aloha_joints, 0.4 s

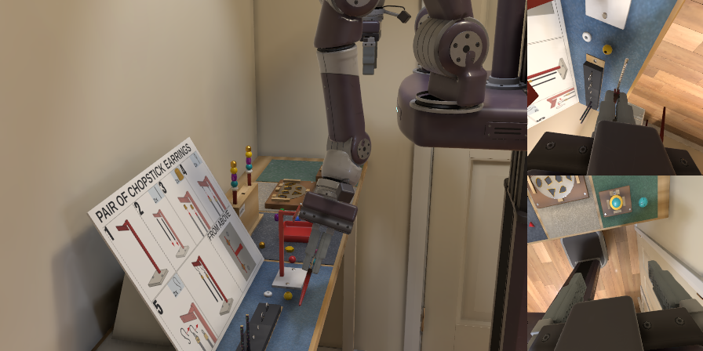R joints 39 -10 24 130 -1 36 -39, 238 -337 1128, 0 -1 -100, 0 -100 1, 94. L joints 26 14 83 92 -149 38 40, 279 375 886, 23 46 -85, -96 -3 -27, 7. Torso joints 825. Base. Camera 117 1372 1389, 23 -92 -31, -97 -23 -2
[0.458, 0.242, 1.444, 1.602, -2.607, 0.667, 0.698, 0.07, 0.688, -0.177, 0.424, 2.270, -0.013, 0.625, -0.678, 1.00, 0.825, 0.000, 0.000, 0.000]

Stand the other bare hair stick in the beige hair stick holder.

[0.403, -0.125, 1.346, 1.916, -2.580, 0.451, 0.932, 0.00, 0.690, -0.179, 0.424, 2.270, -0.011, 0.624, -0.681, 1.00, 0.825, 0.000, 0.000, 0.000]
